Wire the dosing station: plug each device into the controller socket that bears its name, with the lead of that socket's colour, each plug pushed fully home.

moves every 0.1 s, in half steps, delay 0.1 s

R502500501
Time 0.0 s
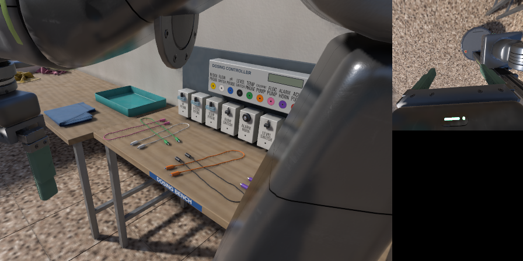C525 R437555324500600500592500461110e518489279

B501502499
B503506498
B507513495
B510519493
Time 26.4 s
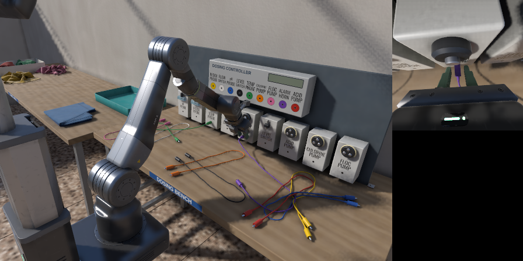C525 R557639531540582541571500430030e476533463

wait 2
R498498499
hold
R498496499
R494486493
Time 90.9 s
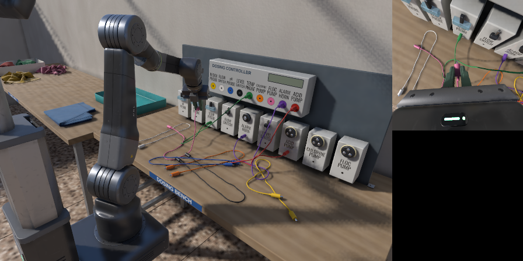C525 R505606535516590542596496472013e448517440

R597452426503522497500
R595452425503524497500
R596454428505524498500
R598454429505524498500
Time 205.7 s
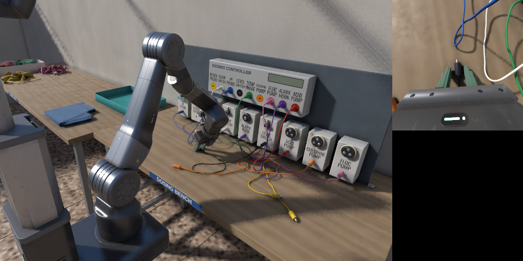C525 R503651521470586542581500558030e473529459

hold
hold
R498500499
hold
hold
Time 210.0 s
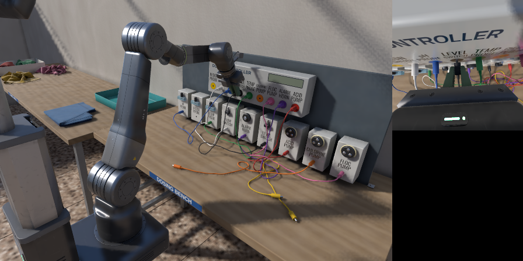C525 R546589540538584538571500430013e461523452

R515500515
R513500514
hold
hold
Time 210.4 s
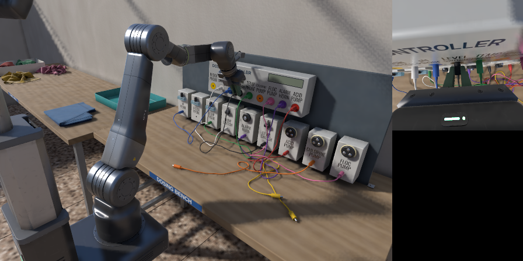C525 R547589540537585537571500429013e462523454

R506500507
R500500500504500495517
hold
R500500500
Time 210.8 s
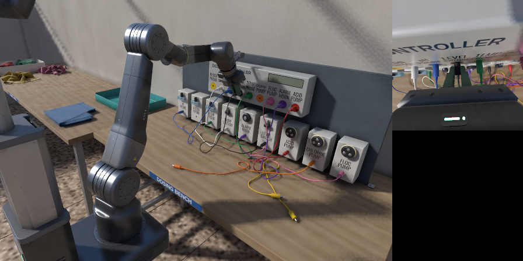C525 R547589540538584538571500429022e462523453

hold
hold
hold
hold
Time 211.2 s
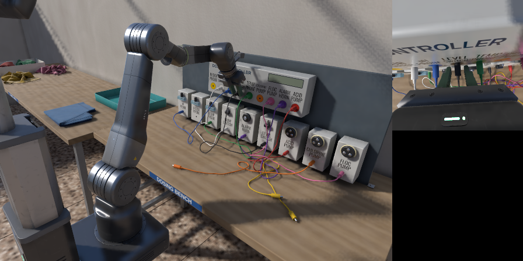C525 R547589541538584538571500429030e462523452

R492486492
R487472486500498500500
R476456475501490498500
R465448464501478498500
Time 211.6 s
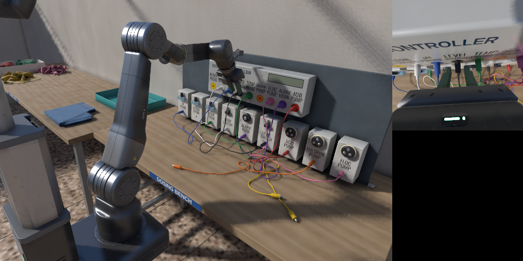C525 R545586539538584539572500431030e460522451

R449456446499458497500
R437476434497440497500
R431514427494434498500
R428548424493436501500
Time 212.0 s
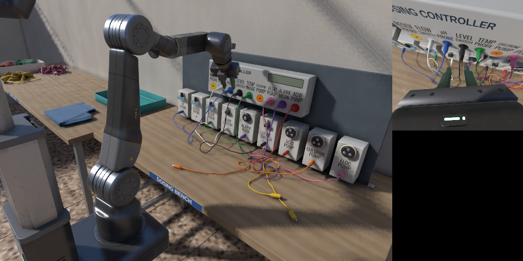C525 R531580525522584550594496465030e451516434

R428566424493438501500
R428570424493438501500
R428572424494438499500
R428574424494438499500
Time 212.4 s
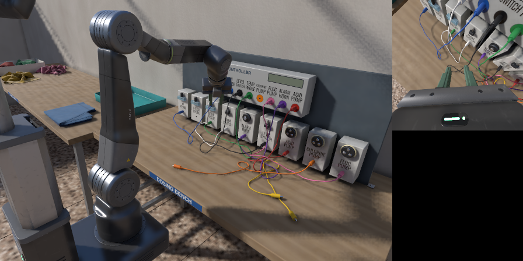C525 R518593510501586551600496505030e447514427

R428576424496440500500
R432576425497440501500
R434578426497440501500
R435582429497440501500
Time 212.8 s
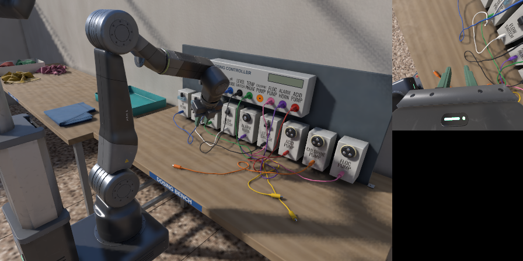C525 R503610494479587544587496549030e446514423

R440588436499440502500
R450592444499442502500
R463588458498450504500
R475576472499460506500
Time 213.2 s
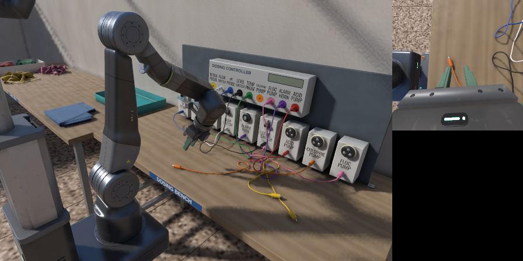C525 R490629481461587531559498581030e452515428

R482556486499476506500
R486536496498488504500
R492516499
hold
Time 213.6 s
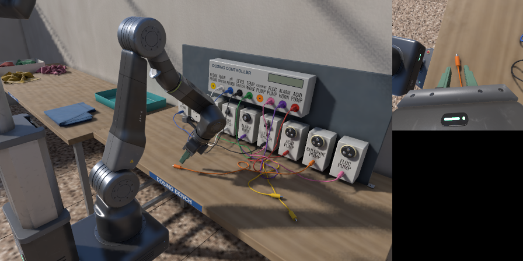C525 R487640478453585523545500589030e461518436

hold
hold
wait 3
R499500502
hold
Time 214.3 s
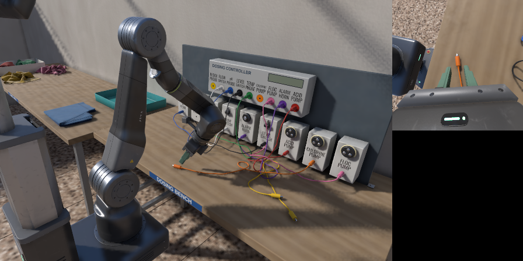C525 R487640478454586523545500589030e461518437

hold
hold
R495508502501498498500
R489520506
R480534511500498500500
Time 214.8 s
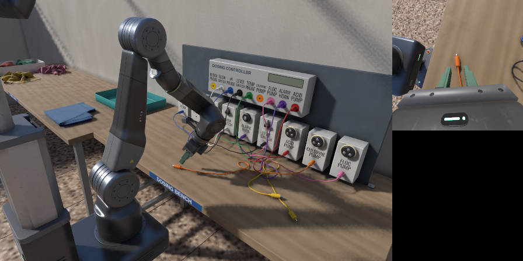C525 R487641479454586523545500590030e462518437

R475544513500498500500
R476540510500498500500
R484526506
R492512503
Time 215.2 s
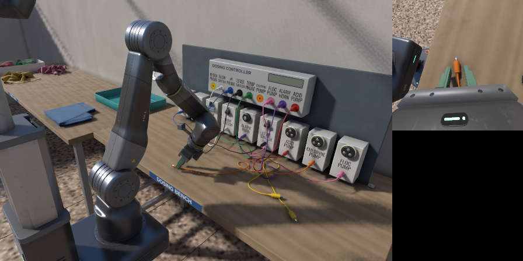C525 R482650481453586522543500590030e465521443

hold
R498500499500500500470
hold
hold
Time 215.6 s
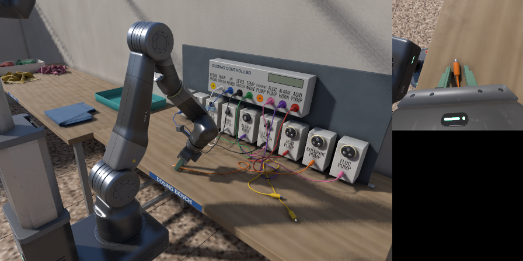C525 R481651482453586522543500590030e466521445

hold
hold
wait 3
R499486497
R499470497500504500500
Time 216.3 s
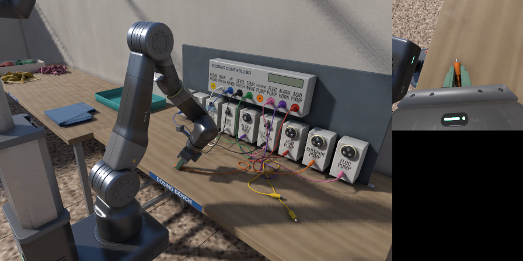C525 R481651482453586522543500590013e466521445

R501450492503518497500
R504436484504534495500
R514426482506552496500
R530424487506564496500
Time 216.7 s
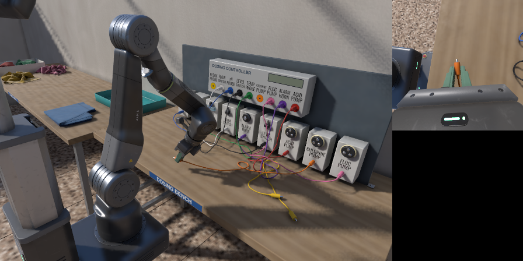C525 R483637479463586535564496577013e452515429

R555420504501564498500
R577416524498560499500
R590418538497558501500
R596422541497560501500
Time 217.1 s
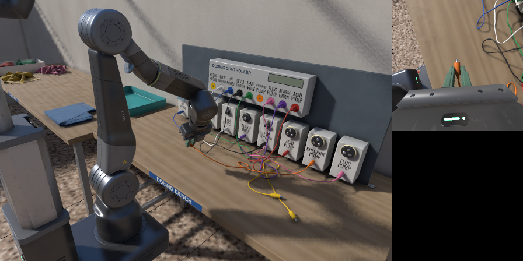C525 R495622482481586547589495545013e443513420

R598424541500562500500
R597426543500560500500
R599430544502560501500
R600432545502560501500
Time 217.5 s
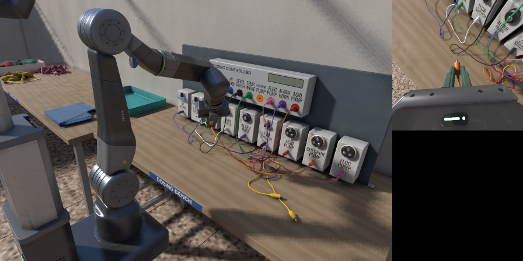C525 R517605491502587550600497501013e442513420

R600432545504560502500
R600436547504560500500
R601448549504560500500
R598462555504558500500
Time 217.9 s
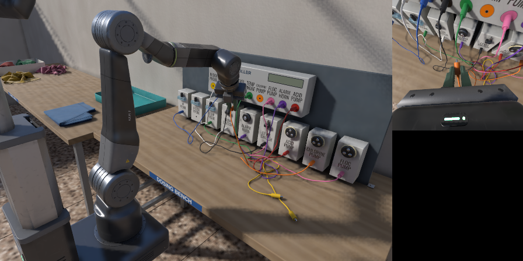C525 R542590503526585545588498453013e451515428

R588486555503548499500
R571504552502534501500
R549510538502520501500
R528506525502510501500
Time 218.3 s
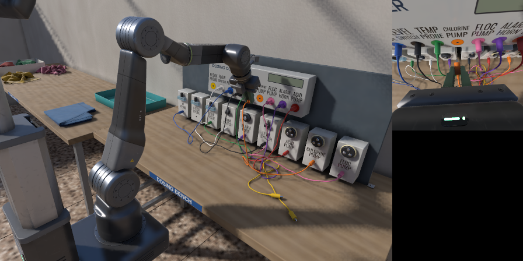C525 R557588513536585538573500432013e460518438

R512500512
hold
hold
hold
hold
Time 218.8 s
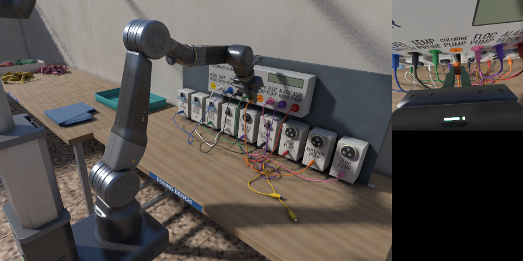C525 R560589515537585538571500430013e464520442

hold
hold
hold
R497498497
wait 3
R504498506
R511498511
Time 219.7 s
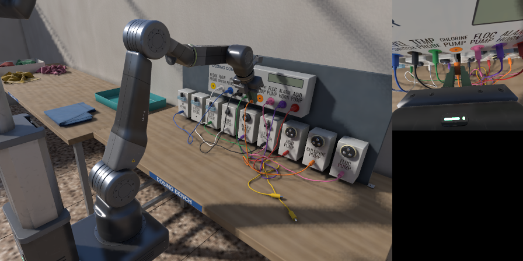C525 R560589515537585538571500430013e463520442

R515500515
R515500515
R512498512
R511498511
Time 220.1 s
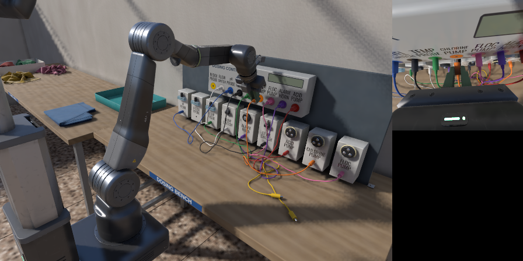C525 R563589519537585538571500430013e466521445

R511498511
R512498514
R515500515
R514500517
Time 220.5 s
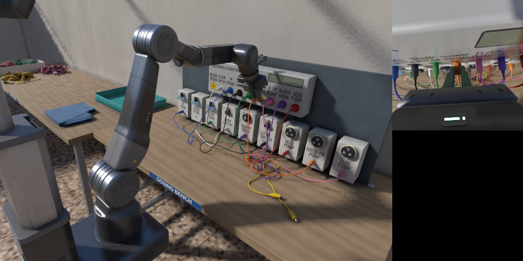C525 R565589521536586537571500430013e469523447

R511500511
hold
R511502511
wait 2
R504502506
R500502500502500496517
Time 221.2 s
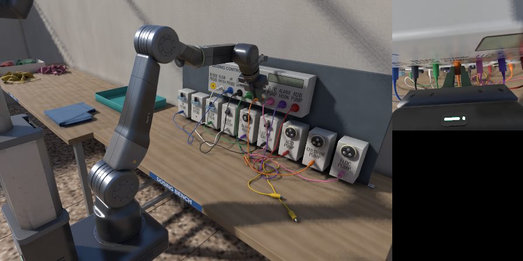C525 R566589521536586537571500430013e470524448

hold
hold
R500500500
hold
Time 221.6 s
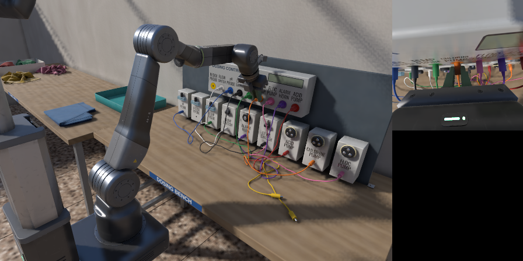C525 R566589521537585537571500430024e469523448

hold
hold
hold
hold
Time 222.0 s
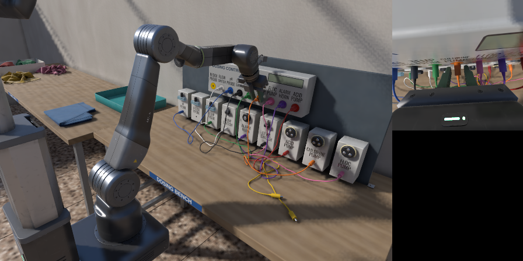C525 R566589521537585537571500430030e469523448

R493488495
R488474486500502500500
R484456467502510501500
R481446446503522499500
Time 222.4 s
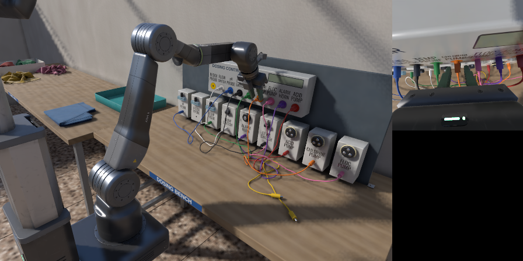C525 R565586519538585537570500429030e468522446

R486454416503544497500
R493474393503562497500
R503506382502566501500
R509534378498566504500
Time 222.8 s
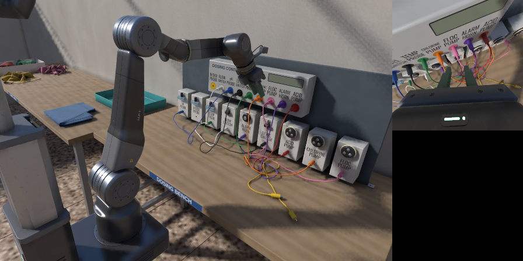C525 R562578500550584523541502409030e459517436

R513550377496564505500
R516554381498564506500
R520556382498564504500
R522558381498564504500
